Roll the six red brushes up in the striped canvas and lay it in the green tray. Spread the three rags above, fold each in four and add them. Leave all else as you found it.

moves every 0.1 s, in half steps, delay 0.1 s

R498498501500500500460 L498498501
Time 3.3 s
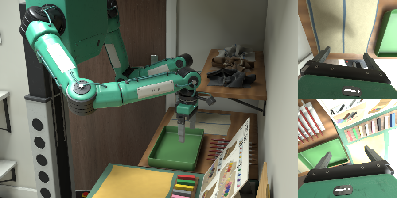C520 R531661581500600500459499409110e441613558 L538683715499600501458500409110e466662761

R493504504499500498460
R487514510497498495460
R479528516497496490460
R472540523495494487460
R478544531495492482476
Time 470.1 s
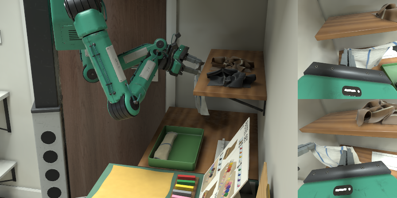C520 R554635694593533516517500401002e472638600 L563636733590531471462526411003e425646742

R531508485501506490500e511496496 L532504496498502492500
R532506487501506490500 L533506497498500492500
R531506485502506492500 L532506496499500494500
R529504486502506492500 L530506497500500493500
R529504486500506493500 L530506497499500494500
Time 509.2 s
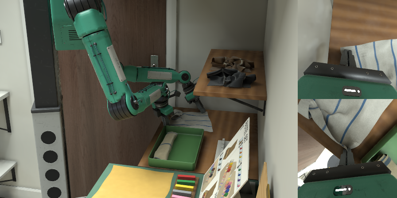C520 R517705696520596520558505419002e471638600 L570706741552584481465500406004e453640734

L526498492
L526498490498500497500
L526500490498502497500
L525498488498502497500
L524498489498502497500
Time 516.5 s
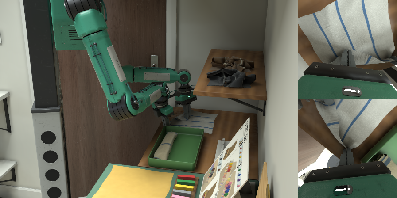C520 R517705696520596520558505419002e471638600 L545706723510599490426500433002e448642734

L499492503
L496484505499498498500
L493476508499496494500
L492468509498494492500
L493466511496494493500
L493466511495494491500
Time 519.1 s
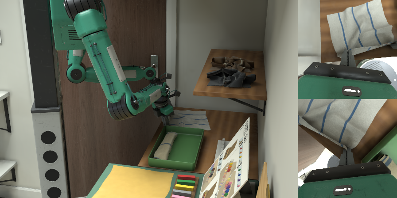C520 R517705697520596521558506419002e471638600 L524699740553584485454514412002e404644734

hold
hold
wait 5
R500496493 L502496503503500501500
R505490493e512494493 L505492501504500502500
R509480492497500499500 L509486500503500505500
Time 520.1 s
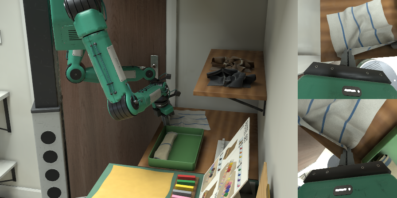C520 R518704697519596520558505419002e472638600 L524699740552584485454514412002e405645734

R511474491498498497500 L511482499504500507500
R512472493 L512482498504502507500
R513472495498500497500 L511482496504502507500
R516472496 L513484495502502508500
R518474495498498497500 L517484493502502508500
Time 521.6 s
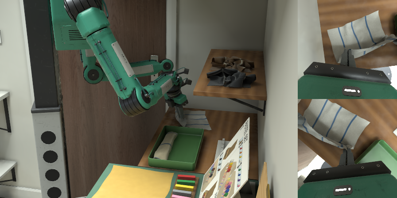C520 R537691694530594517562494422002e483633599 L542691735539591485448508415002e428645733

R523494496497498495500 L521494497
R514494497 L514494497
R506496499
R502496499501500497500
L498498501
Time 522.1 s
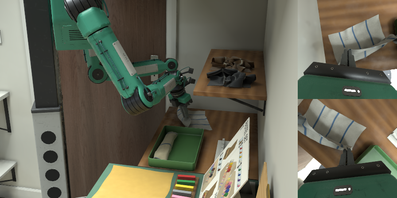C520 R541690693532593516563492423002e485632600 L545690735539591485448508415002e432645733

hold
hold
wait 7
R503500498 L503500501
R509502500499498498500 L507502500
R516504500497498495500 L514504501500498500500
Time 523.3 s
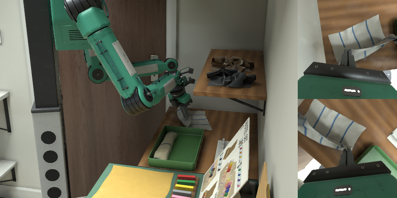C520 R541690693532593516563492423002e485632600 L546690735539591485448508415002e433645733

R522506501497498495500 L520506502499498498500
R523506500497498495500 L522506501499498498500
R525504500497496495500 L520504502499496498500
R524506498497496495500 L520504502498496497500
R525506500497496495500 L519506501
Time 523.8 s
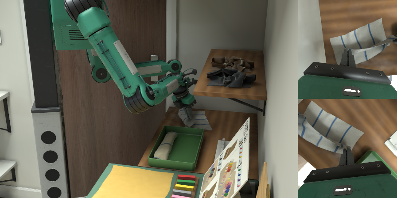C520 R548692693536592515565487425002e488631602 L552692735540590485450508414002e437644734

R525506500496498493500 L519506501499498498500
R523506500496498493500 L522506501499496498500
R521506500497496495500e517492509 L520506502498496497500
R522506499497496495500 L520508502499496498500
R525508500497496495500 L520508502499496498500
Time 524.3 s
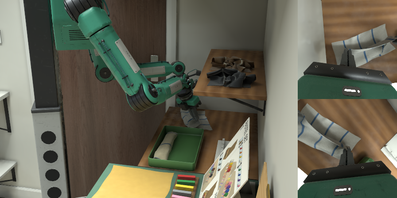C520 R554695693540591513566481427002e491629604 L557695736543589484453507412002e442644734

R523510500497498495500 L520508502499496498500
R521510500497498495500 L517510502498498497500
R521512500497498495500 L517512502496498498500
R521512500497496495500 L515514503497496499500
R519514501497496495500 L515514503497496499500
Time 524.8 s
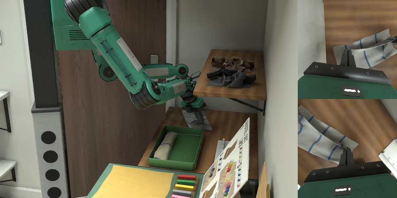C520 R561698693544589512567477430002e493628608 L563698736544588483455506411002e447642734

R518514499496498493500 L514516501497496499500
R516514500496498493500 L515514503
R513510499 L513510502499498498500
R509508500498498497500 L507508500499498498500
R504502500 L503504501
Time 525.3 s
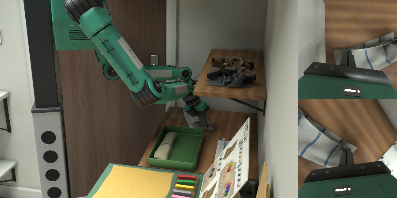C520 R566702694547588511568472432002e494628611 L567702737545587483458504410002e450641735

hold
hold
hold
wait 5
R501500497 L496502500
R501502497 L494508501e501498495
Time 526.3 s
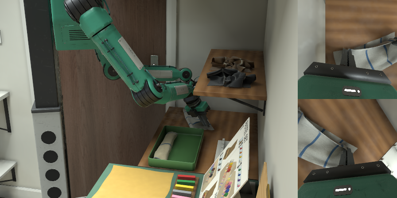C520 R566702694548587511568471432002e494628611 L567703737546587483458504409002e451641735

R501502497 L495506503
hold
R499498498
hold
R499498498500500500526 L497498502500498500538
hold
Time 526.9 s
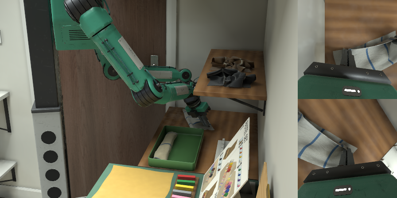C520 R567703694548587511568471432002e494628611 L567704737546587483458504409004e450641734

L497498499500500500500
L499498498
hold
hold
hold
R495486499 L497488499
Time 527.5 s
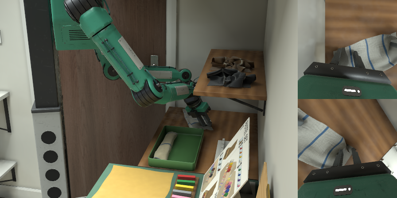C520 R567703693548587511568471432028e494628611 L566704737546587483458504409040e450641734

R492472498500502500500 L494474501
R487460494503504501500 L489460501
R483452491504506502500 L485452502
R481458488506512506500 L480456502502502503500
R481466488509520508500e497500483 L478464501506502506500
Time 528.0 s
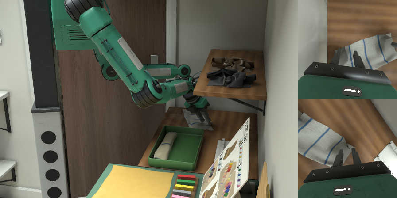C520 R564694692547588511566473430028e493628606 L564695738546587483458504409040e447642734

R480472486512524509500 L476468502506502506500
R478472485513524511500 L471466502504502507500
R475472484513524511500 L470466503507502508500
R474470483513524511500 L468464504507502508500
R474470483513524511500 L468464504507504508500
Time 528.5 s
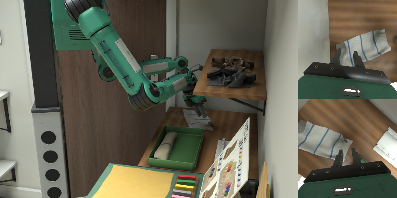C520 R559687688541591511551488415028e489630601 L558687738540591487456506410040e444643734

R475470484511522512500 L470466503507504508500
R480476489510518510500 L476472502504502507500
R486482492508514507500 L480480502503500505500
R493492495505508504500 L489490501
hold
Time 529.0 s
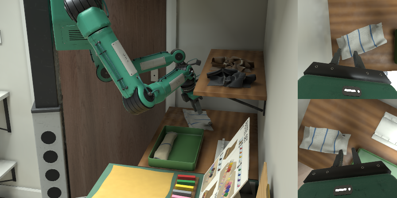C520 R554681685535593514536500407028e486631598 L552680739534593490454508411040e442644734

R497498499
hold
hold
hold
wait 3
R501500502500502500518 L496484498503508498500e503498498
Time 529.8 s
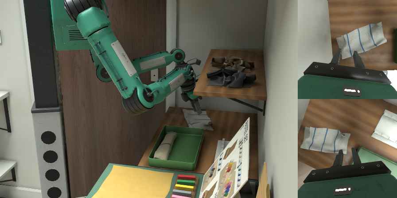C520 R554681685535593514536500407028e486631598 L552680739534594490454508412040e442644734

R501502502500504500500 L494470494507516496500
R499504503499504498500 L492454491511522496500
R499508503499506498500 L490442490513528495500
R500508504500506500500 L490434487515532494500
R503508505500506500500 L490436487514532492500
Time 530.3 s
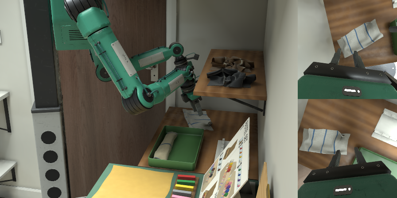C520 R554683685535593512532500405046e485632600 L550668737536593492437518425040e442644738

R503506505500506500500 L490438487514532492500
R502506503500508500500 L490438487515532494500
R501506502500508500500 L490436487515532494500
R502508503500506500500 L491434489514532492500e519496526
R503508505500506500500 L494434490513532490500e521494525
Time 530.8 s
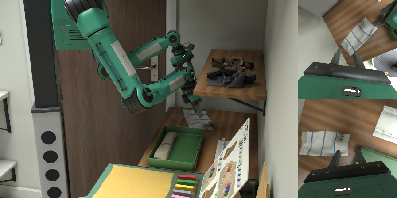C520 R555685686536593510526500403046e485633603 L548651733540591493420531449040e445643746

R503508505500506500500 L495432491515532489500e523492528
R503508505500506500500 L499428494514530485500
R503510505500508500500 L502424496511528482500
R504510507500508500500 L502422496511528482500
R502510508500506500500 L502422496512530481500
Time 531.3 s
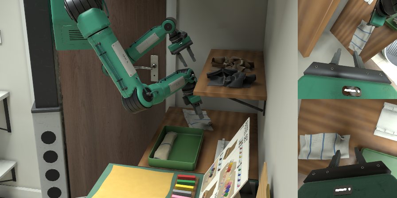C520 R557688688536593507520500402046e485633607 L549632732550586492415547477040e450641754

R504510507499506498500 L502426496510530481500e529486530
R503510505499508498500 L506424494510528481500e531484526
R504512507500508500500 L517424493511526482500e542480522
R506516506502510499500 L530426488511524482500
R507520505500510500500 L546432483510520485500
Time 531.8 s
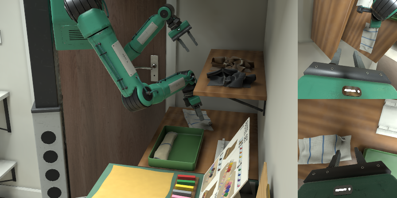C520 R558692690537593505513500401046e485634611 L553613730561578486421562503040e460636761

R506520506500512500500 L556438482509516488500
R506516506500510500500 L550450483507512489500
R504512502500506500500 L536462486505508493500
L517478493502504496500
R497498499502502499500
